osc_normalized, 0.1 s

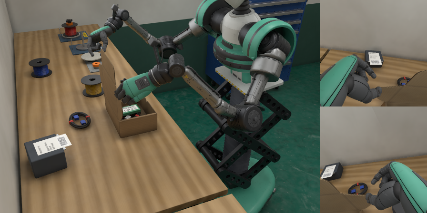R 634 -190 240, 21 69 -69, 96 -29 0, 13, tips 15 28 124, 15 66 125, 6 44 74, -10 40 66, -22 39 60. L 623 194 238, 23 -68 -70, -95 -32 1, 12, tips 15 -27 125, 15 -65 125, 6 -43 74, -10 -40 66, -22 -39 60. Base. Camera 844 1129 768, -30 -80 -52, -93 36 0

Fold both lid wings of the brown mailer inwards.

[-0.006, 0.020, -0.019, 0.000, 0.000, -0.007, 0.73, 0.000, 0.000, 0.000, 0.000, 0.000, 0.000, 0.000, 0.000, 0.000, 0.000, 0.000, 0.000, 0.000, 0.000, 0.000, -0.001, -0.021, -0.021, 0.000, 0.000, 0.007, 0.74, 0.000, 0.000, 0.000, 0.000, 0.000, 0.000, 0.000, 0.000, 0.000, 0.000, 0.000, 0.000, 0.000, 0.000, 0.000, 0.000, 0.000, 0.000]
